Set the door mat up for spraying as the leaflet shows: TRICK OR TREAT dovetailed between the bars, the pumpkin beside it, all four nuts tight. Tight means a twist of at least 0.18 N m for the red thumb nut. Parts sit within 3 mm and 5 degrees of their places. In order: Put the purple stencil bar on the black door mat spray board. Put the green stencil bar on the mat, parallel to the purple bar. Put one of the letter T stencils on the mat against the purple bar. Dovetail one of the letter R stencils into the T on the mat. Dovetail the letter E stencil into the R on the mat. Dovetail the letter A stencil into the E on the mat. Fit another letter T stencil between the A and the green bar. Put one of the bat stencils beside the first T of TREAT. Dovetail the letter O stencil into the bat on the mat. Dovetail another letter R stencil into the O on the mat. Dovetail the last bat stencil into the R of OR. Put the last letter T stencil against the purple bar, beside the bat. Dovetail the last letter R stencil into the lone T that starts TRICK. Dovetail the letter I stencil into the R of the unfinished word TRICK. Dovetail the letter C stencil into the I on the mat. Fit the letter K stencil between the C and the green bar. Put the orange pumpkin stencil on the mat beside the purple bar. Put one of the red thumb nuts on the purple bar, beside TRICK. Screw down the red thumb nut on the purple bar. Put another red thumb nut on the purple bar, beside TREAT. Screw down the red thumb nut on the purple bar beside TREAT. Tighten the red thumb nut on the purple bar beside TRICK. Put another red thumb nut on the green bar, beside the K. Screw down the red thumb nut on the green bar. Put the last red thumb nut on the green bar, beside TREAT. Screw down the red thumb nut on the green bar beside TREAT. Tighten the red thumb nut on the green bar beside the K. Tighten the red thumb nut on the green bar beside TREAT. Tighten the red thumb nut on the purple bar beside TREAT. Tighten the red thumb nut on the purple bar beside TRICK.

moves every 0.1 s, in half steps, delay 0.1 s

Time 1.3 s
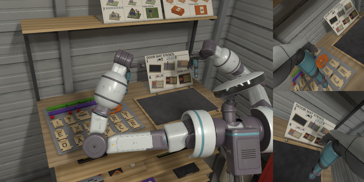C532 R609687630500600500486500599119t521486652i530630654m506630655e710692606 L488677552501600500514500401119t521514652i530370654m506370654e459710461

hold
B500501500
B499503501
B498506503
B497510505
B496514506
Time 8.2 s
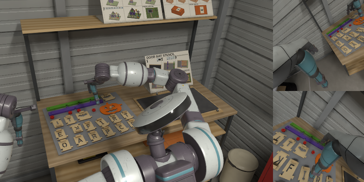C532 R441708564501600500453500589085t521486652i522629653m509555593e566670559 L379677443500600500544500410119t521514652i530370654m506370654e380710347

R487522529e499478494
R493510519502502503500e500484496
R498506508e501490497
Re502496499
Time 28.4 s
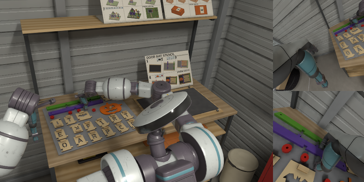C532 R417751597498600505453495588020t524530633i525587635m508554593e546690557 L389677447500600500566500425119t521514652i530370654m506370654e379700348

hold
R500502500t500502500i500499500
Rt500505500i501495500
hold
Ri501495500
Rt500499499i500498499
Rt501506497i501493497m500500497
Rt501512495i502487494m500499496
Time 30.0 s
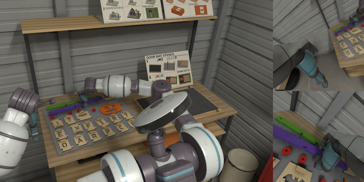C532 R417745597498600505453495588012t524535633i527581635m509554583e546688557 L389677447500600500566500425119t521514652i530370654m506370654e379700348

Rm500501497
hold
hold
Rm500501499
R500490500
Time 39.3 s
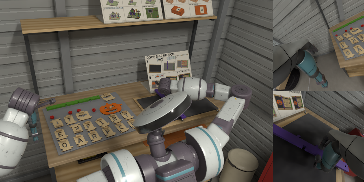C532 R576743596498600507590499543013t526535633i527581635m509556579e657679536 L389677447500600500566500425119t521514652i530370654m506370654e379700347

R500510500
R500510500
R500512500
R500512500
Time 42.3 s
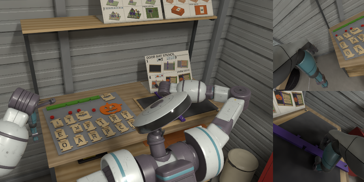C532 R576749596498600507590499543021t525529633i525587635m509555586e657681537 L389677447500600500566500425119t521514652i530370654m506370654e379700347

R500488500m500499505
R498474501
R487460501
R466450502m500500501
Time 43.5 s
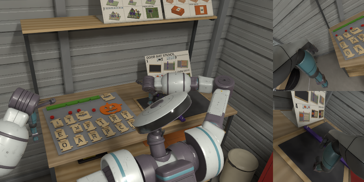C532 R541738598498600507572496569020t525529633i525587635m508554593e634672549 L389677447500600500566500425119t521514652i530370654m506370654e379700348

R390500504500470500500e422488526
R391502506500470500500e423492524
R389500507501470502500e425492520
R389500507501472502500e422492517
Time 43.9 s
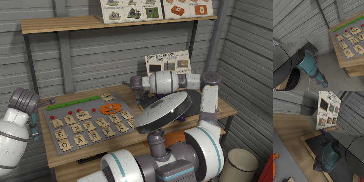C532 R517738599498600506555496583020t525529633i525587635m508554593e616669555 L389677447500600500566500425119t521514652i530370654m506370654e379700348

R391500506502472499500e421496516
R388500505502470499500e421498513
R388500505501470502500e424498509
R389500507501472502500e427502507
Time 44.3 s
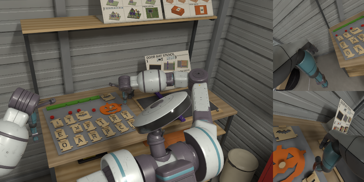C532 R492738601498600506536495593020t525529633i525587635m508554593e598667558 L389677447500600500566500425119t521514652i530370654m506370654e379700348

R392502507501472502500e426506505
R389500507503470501500e427506503
R389500507502470499500e420506500
R389500507500470500500e425506496
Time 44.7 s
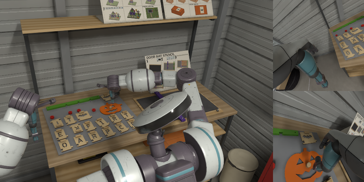C532 R468738602498600506515495599020t525529633i525587635m508554593e581668559 L389677447500600500566500425119t521514652i530370654m506370654e379700348

R389502507501472502500e422514496
R391500506501472502500e423514493
R389498507501470502500e423512489
R389502507503470501500e419518486
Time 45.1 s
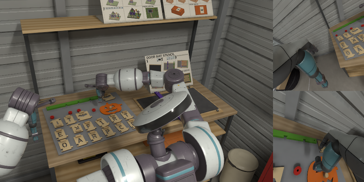C532 R444737603499600504493495600020t525529633i525587635m508554593e563670558 L389677447500600500566500425119t521514652i530370654m506370654e379700347

R389502507503472501500e418520485
R389498507501472502500e416520478
R392500507501470502500e414522475
R392502507501470502500
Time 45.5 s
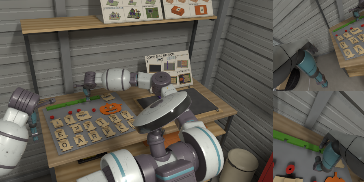C532 R420738605499600504472496596020t525529633i525587635m508554593e544674554 L389677447500600500566500425119t521514652i530370654m506370654e379700348

R401508507503474501500
R421522506503480501500
R449532505502486503500
R477536505
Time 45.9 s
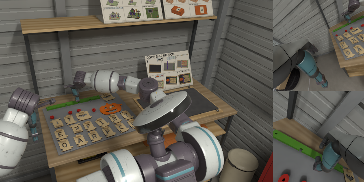C532 R401741605499600504455496589020t525529633i525587635m508554593e525681547 L389677447500600500566500425119t521514652i530370654m506370654e379700347

R494530506
R499516503
hold
hold
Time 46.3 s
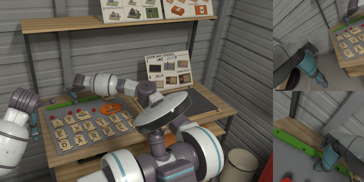C532 R399746606498600505454495589020t525529633i525587635m508554593e523685546 L389677447500600500566500425119t521514652i530370654m506370654e379700347

hold
R501502502
R501506502
R500510500e500500500
R500512500e500500500
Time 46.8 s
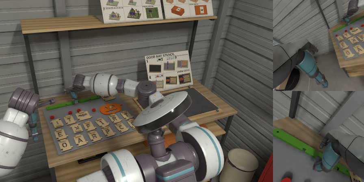C532 R399746606498600505454495589020t525529633i525587635m508554593e523685546 L389677447500600500566500425119t521514652i530370654m506370654e379700347

R500512500
R502512499
R502512499
R500510500
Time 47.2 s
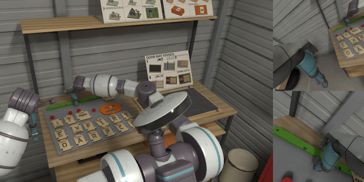C532 R399749606498600505454495589020t525529633i525587635m508554593e523686546 L389677447500600500566500425119t521514652i530370654m506370654e379700347

R500510500
R500512500
R500512500
R500508500
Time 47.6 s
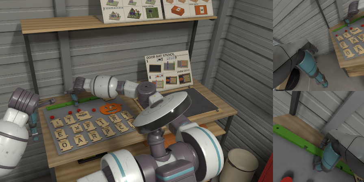C532 R399751606498600505454495589020t525529633i525587635m508554593e523687546 L389677447500600500566500425119t521514652i530370654m506370654e379700347

R500500500
Rt499500500
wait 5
R500502500t500501500i500499500
Rt500505500i500495500
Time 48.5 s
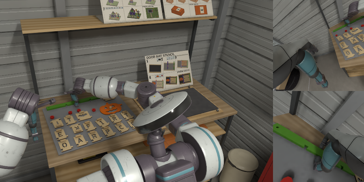C532 R399752606498600505454495589020t524530633i525586635m508554593e523688546 L389677447500600500566500425119t521514652i530370654m506370654e379700347

hold
Ri500495500
Rt500498500i500500501
Rt501503499i501495498m500500498
Rt501510496i502489495m500499496
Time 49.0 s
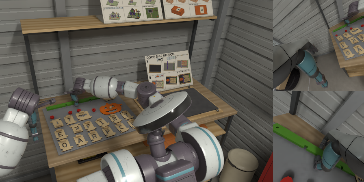C532 R399752606498600505454495589015t524533633i526583636m508554593e523688546 L389677447500600500566500425119t521514652i530370654m506370654e379700347

Rt502515495i503485493
R500498500m500500496
R500486500t502516495i503485494m500500496
R498472501m500500496
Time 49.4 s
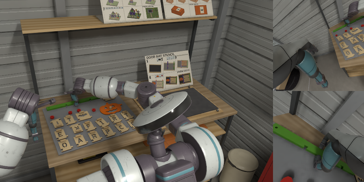C532 R399752606498600505454495589013t524534633i526581634m509554588e523688546 L389677447500600500566500425119t521514652i530370654m506370654e379700347

R500464500t501516494i502484494m500500496
R500466500i502484493m500500496
R500478500
Rm500500496
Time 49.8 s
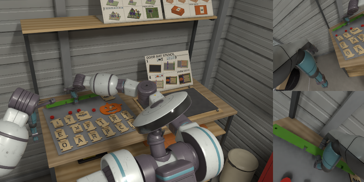C532 R399745606498600505454495589012t524535633i526581635m509554583e523685546 L389677447500600500566500425119t521514652i530370654m506370654e379700347

hold
hold
R500484500m500502499
R503466498
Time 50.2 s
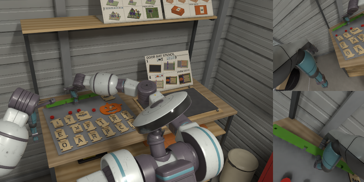C532 R399744606498600505454495589012t524535633i526581635m509554580e523685546 L389677447500600500566500425119t521514652i530370654m506370654e379700348

R521448492e527462509
R543444486502502499500
R568458482502508499500
R588480475500516500500
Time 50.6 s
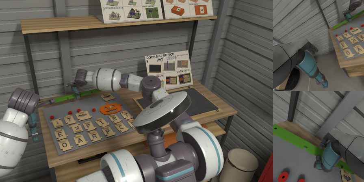C532 R405734604498600506455494589013t524535633i526581635m509556579e529678548 L389677447500600500566500425119t521514652i530370654m506370654e379700348

R600494472497520499500e593470533
R605500469497518499500e591468526
R605500469499516498500e595472522
R607502468498516497500e586480518
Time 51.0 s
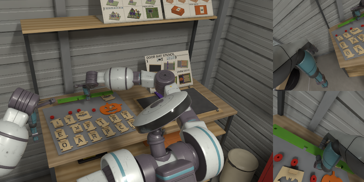C532 R426732597497600507467493594013t524535633i526581635m509556579e549671555 L389677447500600500566500425119t521514652i530370654m506370654e379701347

R605498469496516498500e588482514
R605498469496516498500e583482510
R605502469498516497500e581486507
R604498467498516497500e582488504
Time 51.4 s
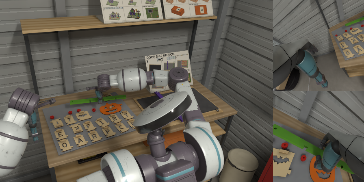C532 R449732590498600506479493597013t524535633i526581635m509556579e568667558 L389677447500600500566500425119t521514652i530370654m506370654e379701347

R605502469498516497500t503516493m500500499e583490501
R605498473499516498500e581490498
R608500476498516497500e584494496
R608500481496516498500e585498493
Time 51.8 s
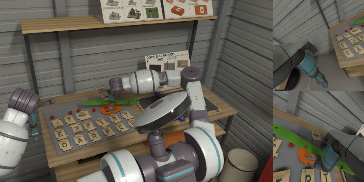C532 R471732584499600507490493599013t524535633i527581635m509556578e587665559 L389677447500600500566500425119t521514652i530370654m506370654e379701348

R609500487496516498500e587498489
R610500496499516498500e589500485
R610502503499518498500e588506483
R608502509498520497500e585508481
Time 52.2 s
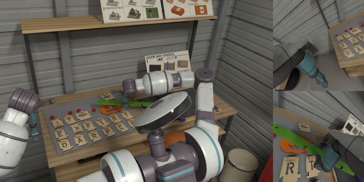C532 R495732581499600507502493600013t524535633i527581635m509556578e606665556 L389677447500600500566500425119t521514652i530370654m506370654e379701347

R608500516498522497500e581510479
R607500521499526498500e577510476
R607500529499526498500e573510474
R605502534499524498500e572516472
